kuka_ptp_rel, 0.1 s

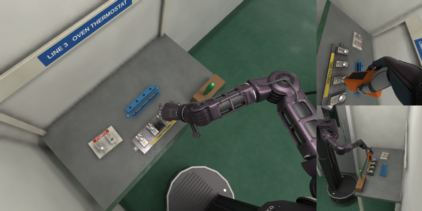R joints 79 40 -97 106 44 -59 29, 538 -95 1041, 19 -31 -93, 72 69 -8, 36, tips 19 13 107, 20 62 106, 2 60 104, -11 58 104, -24 79 90. Torso joints 816. Base. Camera 450 136 1824, 18 -27 -95, -72 -69 6

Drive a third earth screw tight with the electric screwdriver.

PTP_REL {A1 -0.01, A2 0.03, A3 0.01, A4 0.14, A5 -0.05, A6 -0.09, A7 0.08}
GRIP(20.6)
